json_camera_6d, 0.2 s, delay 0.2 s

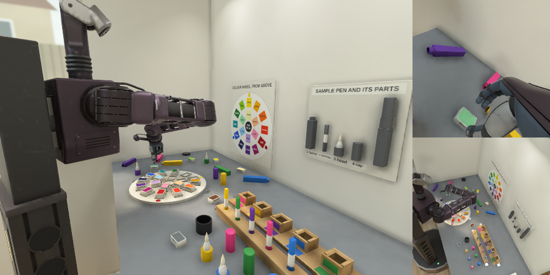R -256 109 1019, 2 98 19, -20 -18 96, 36, tips 12 15 105, 20 63 105, 6 64 105, -8 34 55, -18 33 50. Base. Camera 349, -1 -98 -19
{"arm": {"position": [-0.256, 0.109, 1.019], "rotation": [-0.979, 0.056, -0.195, -0.202, -0.184, 0.962], "gripper": 0.036, "thumb": [0.012, 0.015, 0.105], "index": [0.020, 0.063, 0.105], "middle": [0.006, 0.064, 0.105], "ring": [-0.008, 0.034, 0.055], "little": [-0.018, 0.033, 0.050]}, "base": [0.000, 0.000, 0.000]}

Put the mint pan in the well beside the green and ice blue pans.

{"arm": {"position": [-0.255, 0.134, 1.024], "rotation": [-0.979, 0.056, -0.195, -0.202, -0.184, 0.962], "gripper": 0.034, "thumb": [0.012, 0.018, 0.105], "index": [0.020, 0.061, 0.105], "middle": [0.006, 0.061, 0.105], "ring": [-0.009, 0.034, 0.055], "little": [-0.017, 0.033, 0.050]}, "base": [0.000, 0.000, 0.000]}
